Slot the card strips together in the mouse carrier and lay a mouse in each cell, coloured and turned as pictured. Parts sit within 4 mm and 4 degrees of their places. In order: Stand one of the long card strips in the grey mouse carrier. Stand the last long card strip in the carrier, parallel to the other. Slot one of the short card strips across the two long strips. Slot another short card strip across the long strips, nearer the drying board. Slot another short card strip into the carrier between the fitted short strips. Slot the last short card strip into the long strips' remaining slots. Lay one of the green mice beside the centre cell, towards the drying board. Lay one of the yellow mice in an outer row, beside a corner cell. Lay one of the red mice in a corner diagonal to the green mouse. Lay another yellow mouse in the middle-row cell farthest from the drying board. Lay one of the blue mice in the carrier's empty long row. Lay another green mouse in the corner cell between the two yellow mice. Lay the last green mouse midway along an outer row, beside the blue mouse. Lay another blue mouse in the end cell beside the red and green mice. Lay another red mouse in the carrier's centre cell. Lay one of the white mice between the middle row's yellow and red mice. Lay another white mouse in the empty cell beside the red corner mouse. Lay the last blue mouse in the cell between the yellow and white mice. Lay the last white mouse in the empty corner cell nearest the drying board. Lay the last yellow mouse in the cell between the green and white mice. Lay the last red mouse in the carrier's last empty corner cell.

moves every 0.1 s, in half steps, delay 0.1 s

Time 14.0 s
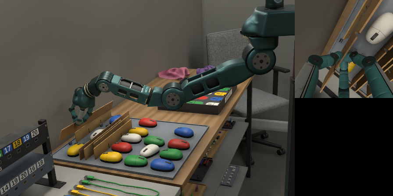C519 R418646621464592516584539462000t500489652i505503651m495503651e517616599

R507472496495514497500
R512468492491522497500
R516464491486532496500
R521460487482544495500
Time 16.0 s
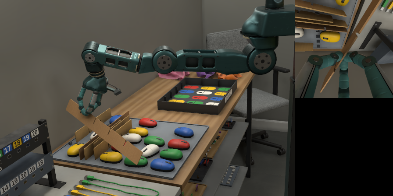C519 R432628596457589486438460433000t500489652i505503651m495503651e510580592

R487530460480562509500
R492530461479562507500
R496528461481564506500
R500524460480564504500
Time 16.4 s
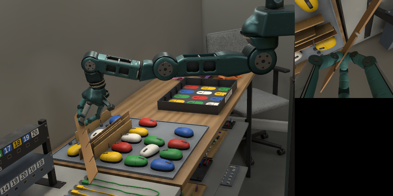C519 R429634588447585496419448475000t500489652i505503651m495503651e510585589

R502522460480564504500
R506518460480564502500
R512514460479562500500
R519510462479562500500
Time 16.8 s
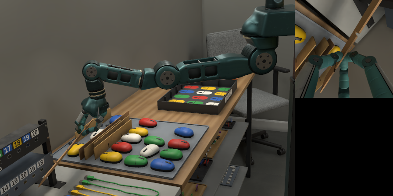C519 R429639579446584510419445523000t500489652i505503651m495503651e511592584

R523508461479564499500
R528504464478564497500i477487482
R534500464477562495500
R540500468478562490500
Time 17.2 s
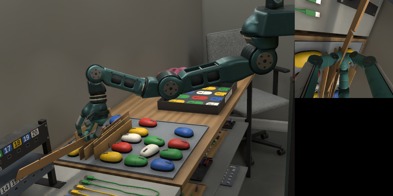C519 R434641571454587520440453565000t500489653i505503651m494503651e513601580

R544498473477562487500
R548498478474562485500
R553500487472562486500
R555502501473564488500
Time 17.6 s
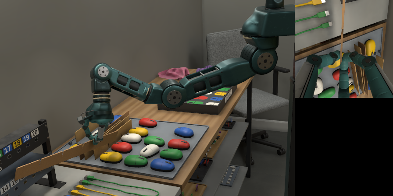C519 R446641564474595520477474594001t500486653i505503651m495503651e516612579

R558504517474566492500
R558506538475566495500
R559506559476568497500t500530484m521488483
R557502585477570501500i475486480
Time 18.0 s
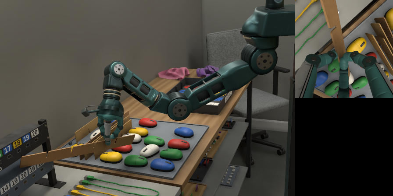C519 R458641566485598511514491599003t500481655i507504652m497502649e521623583

R551500614480570504500m518490485
R544498637483568506500m511493490
R540496649487564504500t500522486m499501502
R540494655489558504500
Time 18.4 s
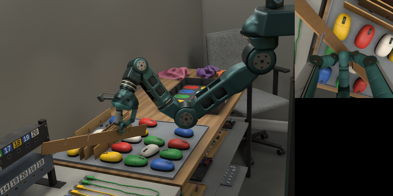C519 R469641588486599502558506581009t500490652i509505652m516491634e529637597

R540494655490554501500
R530496619494538500500i476486482m496502505
R514498556497518499500
R504500511
